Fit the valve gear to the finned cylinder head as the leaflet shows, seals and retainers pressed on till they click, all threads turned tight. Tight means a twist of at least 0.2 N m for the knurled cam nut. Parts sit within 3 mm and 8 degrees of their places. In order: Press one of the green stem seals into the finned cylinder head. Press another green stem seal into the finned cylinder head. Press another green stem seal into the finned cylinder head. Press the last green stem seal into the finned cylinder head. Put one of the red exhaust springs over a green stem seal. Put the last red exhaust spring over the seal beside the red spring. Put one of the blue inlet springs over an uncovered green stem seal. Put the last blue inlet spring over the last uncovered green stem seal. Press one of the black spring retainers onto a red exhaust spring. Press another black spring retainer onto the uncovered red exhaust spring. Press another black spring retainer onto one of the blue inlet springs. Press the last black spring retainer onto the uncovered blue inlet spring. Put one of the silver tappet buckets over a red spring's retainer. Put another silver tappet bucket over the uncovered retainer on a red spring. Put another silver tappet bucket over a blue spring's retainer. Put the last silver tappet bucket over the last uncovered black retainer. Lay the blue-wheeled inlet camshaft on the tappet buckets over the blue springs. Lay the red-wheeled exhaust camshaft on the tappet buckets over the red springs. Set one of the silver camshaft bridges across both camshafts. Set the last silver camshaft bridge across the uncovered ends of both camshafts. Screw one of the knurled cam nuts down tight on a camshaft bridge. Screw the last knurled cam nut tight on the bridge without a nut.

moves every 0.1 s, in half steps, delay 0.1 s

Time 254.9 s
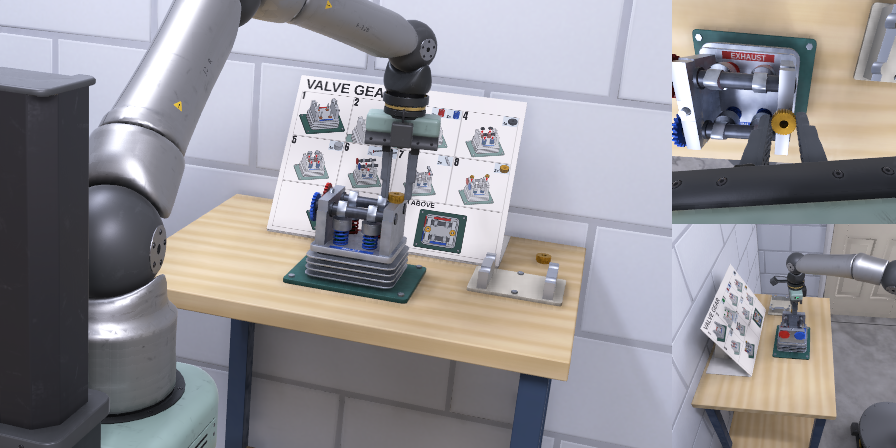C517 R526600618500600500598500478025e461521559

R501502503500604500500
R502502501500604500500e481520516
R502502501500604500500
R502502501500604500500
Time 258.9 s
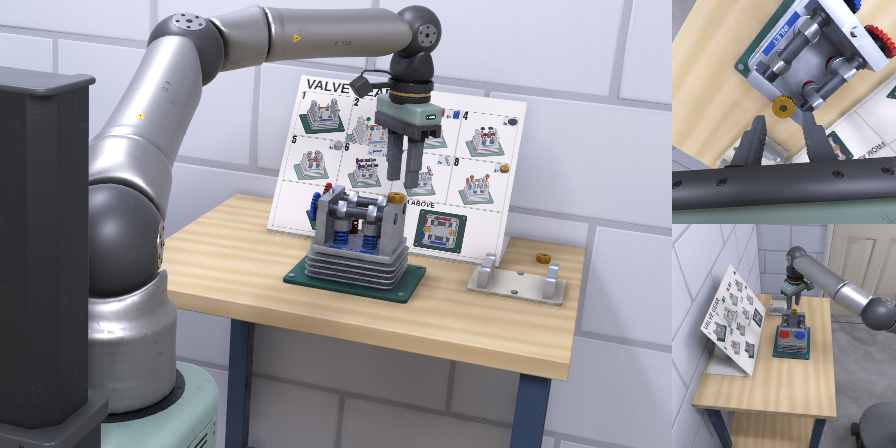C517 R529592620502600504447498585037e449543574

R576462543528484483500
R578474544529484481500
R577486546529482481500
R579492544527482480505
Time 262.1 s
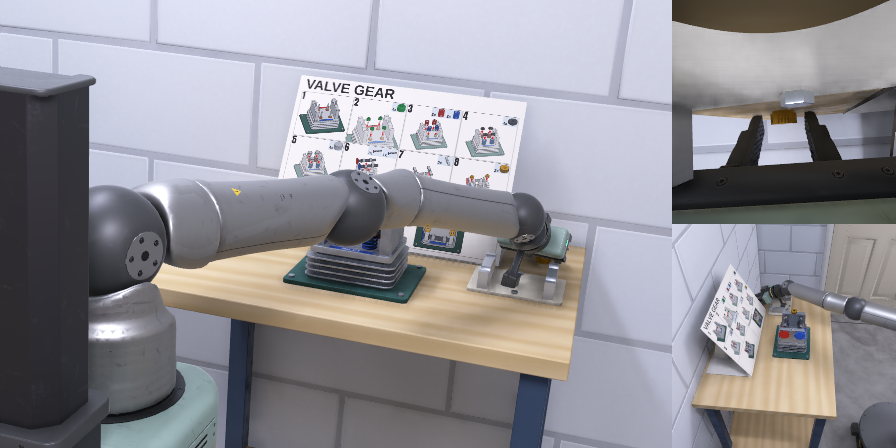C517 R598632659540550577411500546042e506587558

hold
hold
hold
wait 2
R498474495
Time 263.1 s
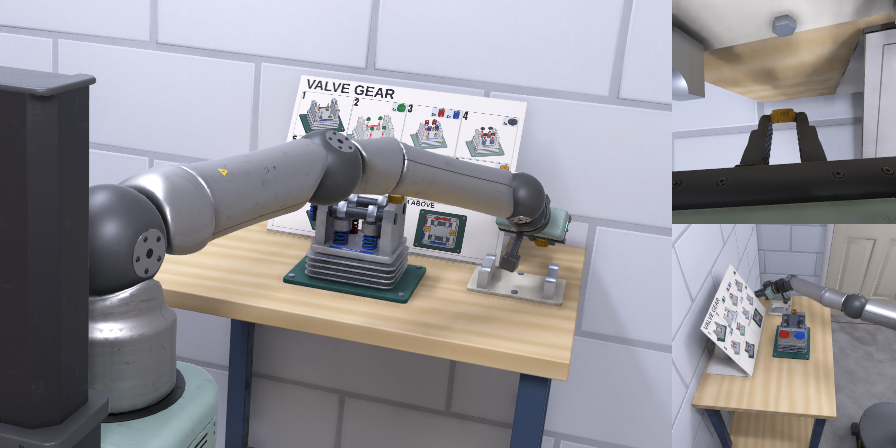C517 R594622655538550578410500544024e497576565

R441464435498490499500
R432476426497490501500e427424518
R425488421497488501500e433438514
R426498419497488501500e442446506
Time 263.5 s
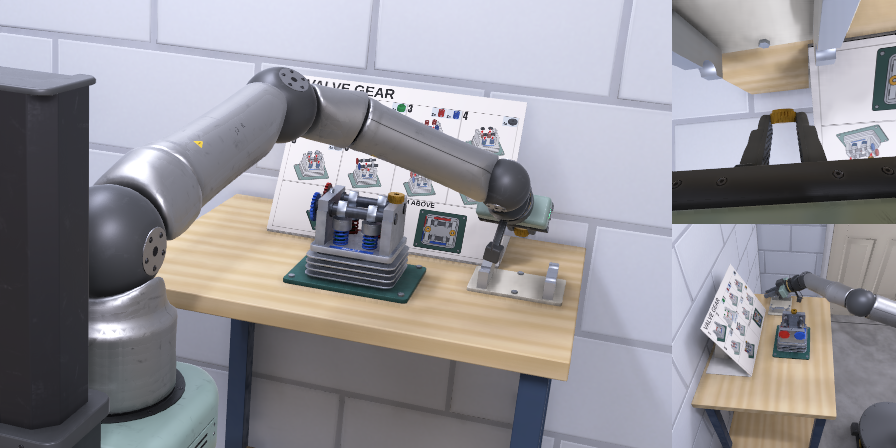C517 R581615641533550580407500538024e481558571

R428506418499488502500e452454502
R426514419499488502500e460464500
R427522422500488500500e466474500
R430532423500488500500e476486502
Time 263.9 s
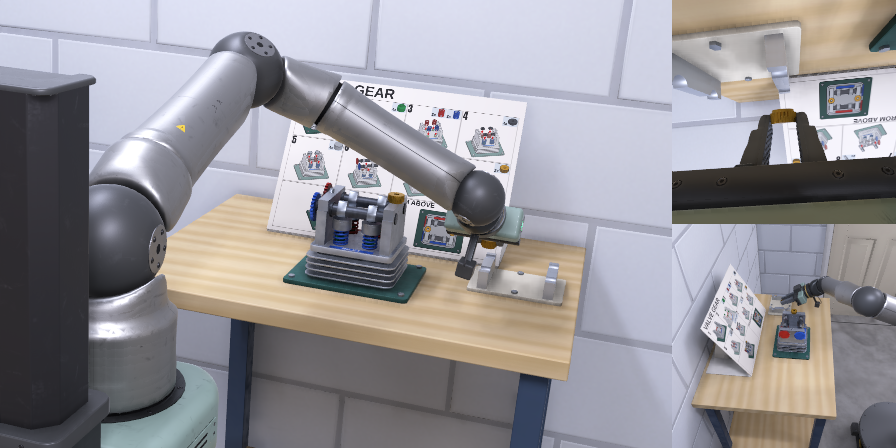C517 R564616623526550583405500530024e469547572

R434544426500488500500e486498503
R442554438500488500500e496512505
R461556460e504524508
R482548479e508526507
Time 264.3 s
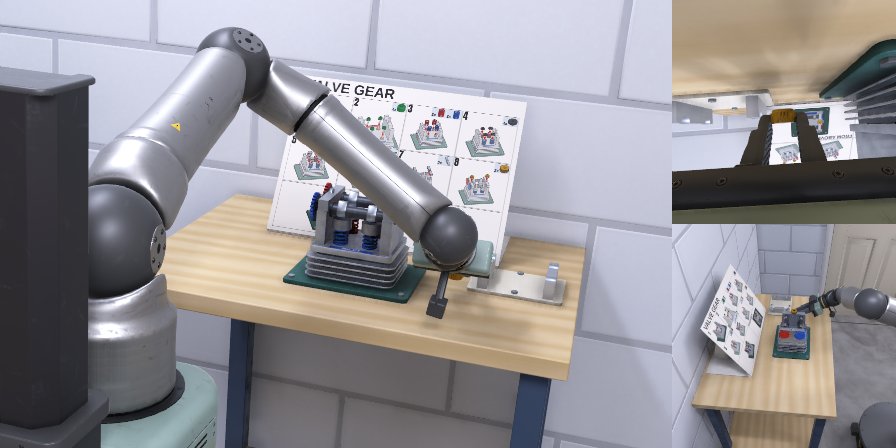C517 R551626608520549585403500522024e465546572

R495532492499498502500e509520505
R499520497
hold
R500504500
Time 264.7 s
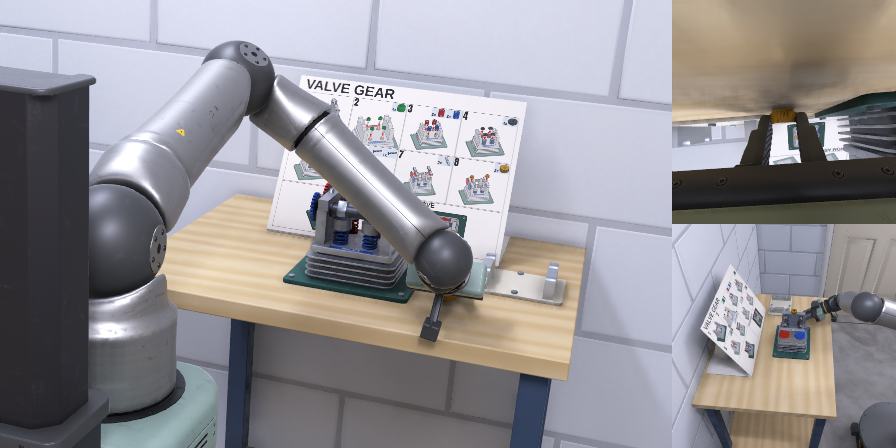C517 R549632606518550585402500521024e466551574

hold
hold
R500502500498500499517
hold
R500500500500500500500
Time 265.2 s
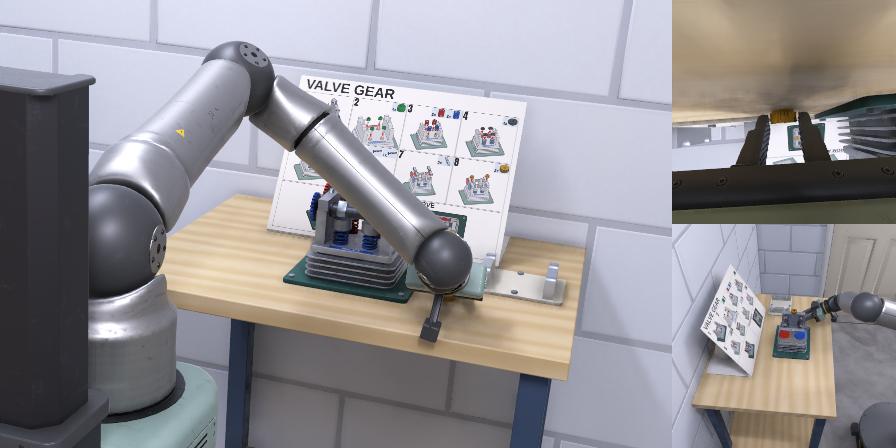C517 R549632606518550585402500521041e466551574

hold
R500490500499498497500
R500466500494496493500
R500446500485486482500e471474498
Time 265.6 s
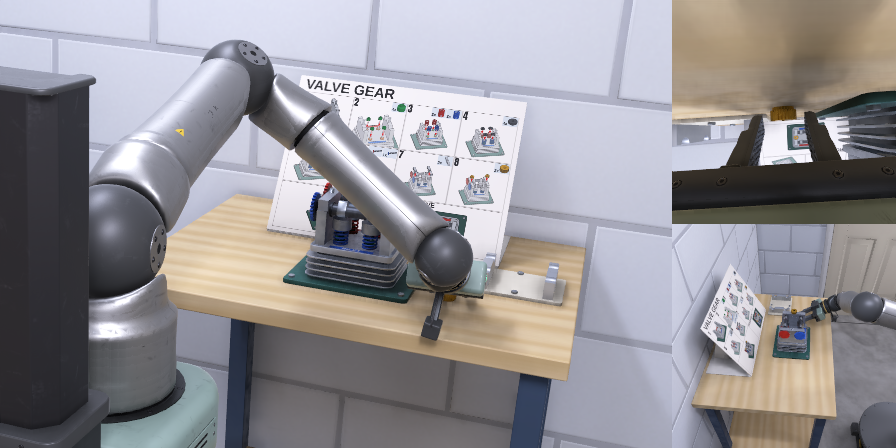C517 R549630606518551584402502520041e466550574

R498444499471470464500e456486505
R500456500459458450500e453504510
R500468500455452449500e459516513
R501480498454446451500e472526513
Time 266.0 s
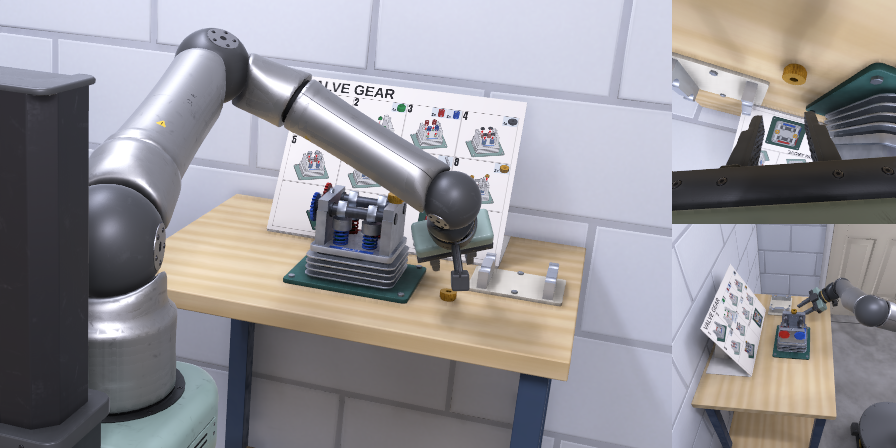C517 R549619606516565574406532492041e458547574

R499488497455442454500e481530512
R499496497458440459500e489532511
R501500498458436463500
R500500500459434468500e501534509
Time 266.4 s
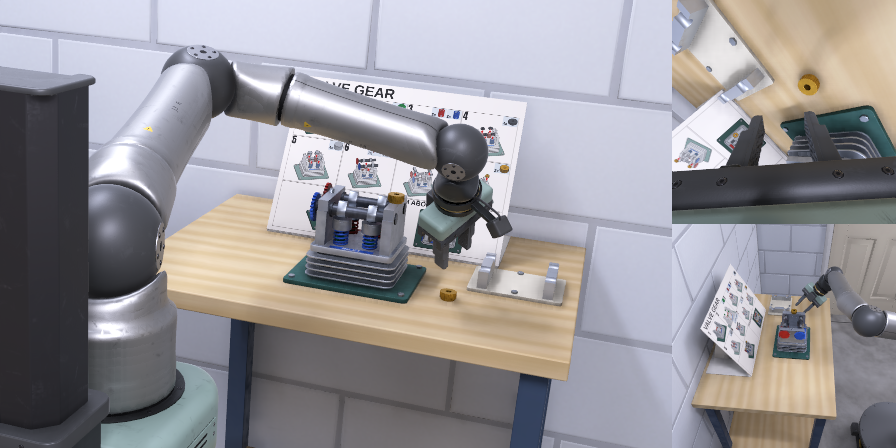C517 R549617606511583555436548440041e453554577

R499502497459432472500
R499508497460428476500e515530506
R501510498460426481500e519534505
R501510498463424486500e525530503
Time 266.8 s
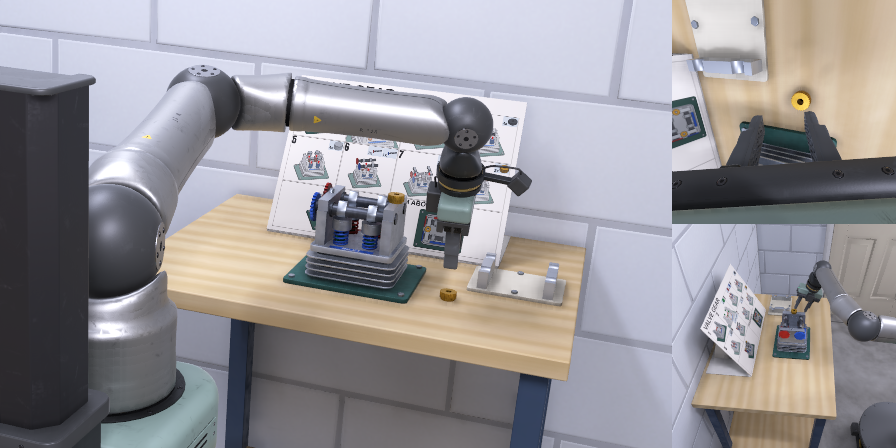C517 R549618605506595531488532406041e455560579

R499512497465424491500e525526501
R499516497467428496500e528524500
R500520500472438500500e524522498
R501518498480454501500e520516499
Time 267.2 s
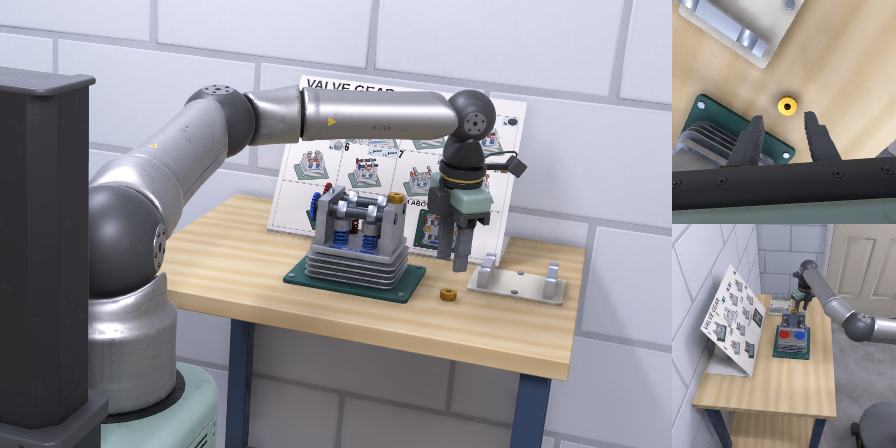C517 R549621605501600507543506410041e460567579

R501510498489478500500e511508500
Re502506501
hold
hold
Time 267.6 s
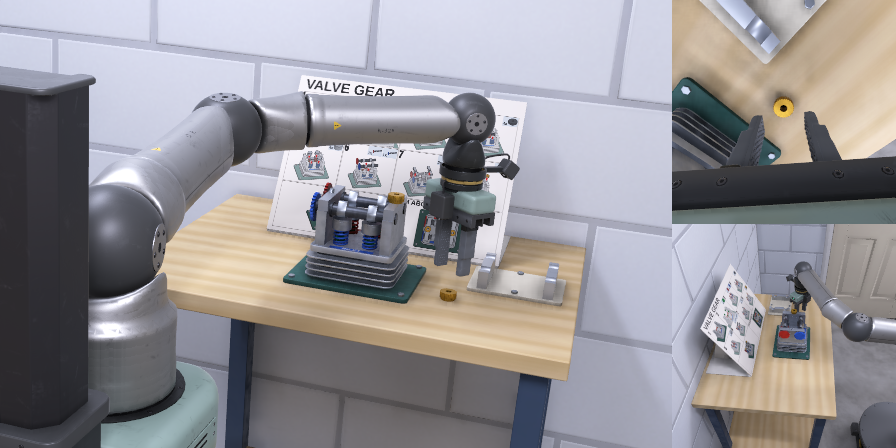C517 R549623605500600499556499417041e463569579

R500520500
R500538500
R500544500
R498540499
